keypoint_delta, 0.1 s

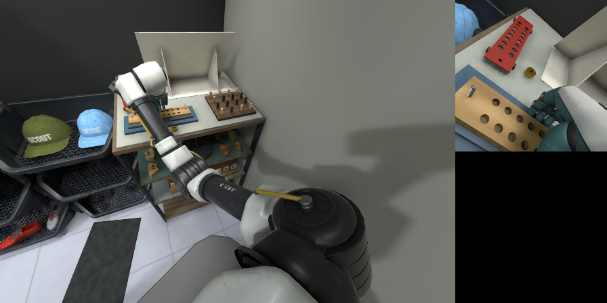R -254 414 534, 0 100 0, -40 0 92, 65, tips 15 6 125, 21 85 126, 4 85 125, -13 85 122, -28 94 107. Base. Head -46 45. Camera 456, 7 76 64, 100 -9 0

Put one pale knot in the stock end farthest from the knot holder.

R500500500506500486494500514t500494500i500509500m500509500r500510500l500503498 B500500500
